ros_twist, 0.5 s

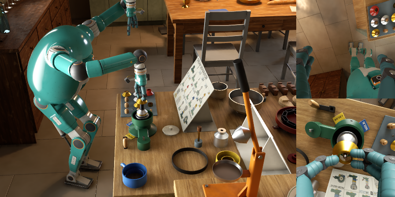R 579 -322 941, 3 -5 -100, -54 84 -6, 20, tips 0 -21 130, 12 16 131, -12 16 131. L 375 229 1114, 0 0 -100, 0 -100 0, 126, tips 0 75 145, 12 -74 147, -12 -74 147. Base. Camera 997 -1829 1871, -21 83 -51, 97 24 -2

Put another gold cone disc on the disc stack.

right_twist: {linear: {x: 0.000, y: -0.001, z: -0.097}, angular: {x: 0.00, y: 0.00, z: 0.00}}
right_gripper: {position: 0.005}
right_thumb: {thumb_x: 0.000, thumb_y: 0.000, thumb_z: 0.000}
right_index: {index_x: 0.000, index_y: 0.000, index_z: 0.000}
right_middle: {middle_x: 0.000, middle_y: 0.000, middle_z: 0.000}
left_twist: {linear: {x: 0.000, y: 0.000, z: 0.000}, angular: {x: 0.00, y: 0.00, z: 0.00}}
left_gripper: {position: 0.126}
left_thumb: {thumb_x: 0.000, thumb_y: 0.000, thumb_z: 0.000}
left_index: {index_x: 0.000, index_y: 0.000, index_z: 0.000}
left_middle: {middle_x: 0.000, middle_y: 0.000, middle_z: 0.000}
cmd_vel: {linear: {x: 0.000, y: 0.000}, angular: {z: 0.000}}
